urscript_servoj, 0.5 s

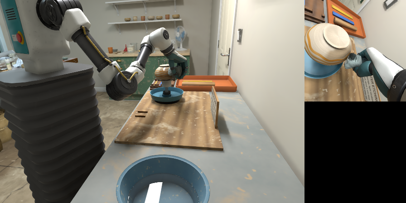R joints 9 32 118 14 -94 19, 440 -397 167, -8 -15 -99, 97 -23 -4, 0, tips 15 47 121, 22 59 125, 4 55 125, -13 51 122, -28 54 109. Torso joints 449. Base. Camera -406 -890 412, 73 58 -36, 60 -80 -5
servoj([0.1551, 0.5544, 2.0541, 0.2449, -1.6394, 0.3373])
rq_move(255)
set_thumb([0.015, 0.047, 0.121])
set_index([0.022, 0.059, 0.125])
set_middle([0.004, 0.055, 0.125])
set_ring([-0.013, 0.051, 0.122])
set_little([-0.028, 0.054, 0.109])
set_torso([0.449])
set_base([0.000, 0.000, 0.0000])

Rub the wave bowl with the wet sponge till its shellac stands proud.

servoj([0.1514, 0.4601, 2.1148, 0.0932, -1.7513, 0.3624])
set_thumb([0.019, 0.065, 0.111])
set_index([0.020, 0.043, 0.119])
set_middle([0.004, 0.048, 0.121])
